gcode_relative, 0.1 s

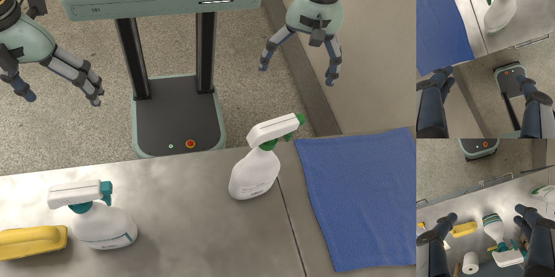R 613 -199 279, 2 14 -99, 23 96 14, 103, tips 0 -61 147, 12 60 147, -12 60 147. L 581 230 248, 11 -1 -99, -38 -93 -3, 112, tips 0 65 148, 12 -65 148, -12 -65 148. Camera 970 -19 677, -51 10 -85, 15 99 3

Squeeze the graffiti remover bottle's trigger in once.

T1 G91 G1 X4.9 Y11.7 Z-7.4 A2.9 B0.8 C-4.0 S100.8
T1 M100 (thumb) 0.0 2.4 0.5
T1 M100 (index) 0.0 -1.7 0.2
T1 M100 (middle) 0.0 -1.7 0.2
T2 G91 G1 X1.8 Y-4.2 Z2.8 A0.9 B-2.3 C-7.0 S97.2
T2 M100 (thumb) 0.0 -6.5 0.8
T2 M100 (index) 0.0 5.2 0.5
T2 M100 (middle) 0.0 5.2 0.5
